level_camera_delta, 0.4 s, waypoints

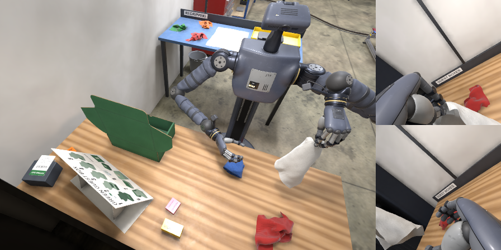R 276 762 484, 95 4 -31, -31 0 -95, 59, tips 15 10 124, 21 84 125, 4 83 125, -12 84 122, -27 86 109. L 485 545 385, -5 97 -24, 19 25 95, 0, tips 14 -36 125, 21 -51 126, 2 -50 127, -13 -47 122, -28 -49 109. Base. Camera 962, 2 76 65, 100 -2 0

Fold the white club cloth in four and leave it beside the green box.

R500498496500506500488t501511499i500492500m500494500r500494500l500495500 L491502497500479500500t506459478i498522489m503513493l500500500 B500500500
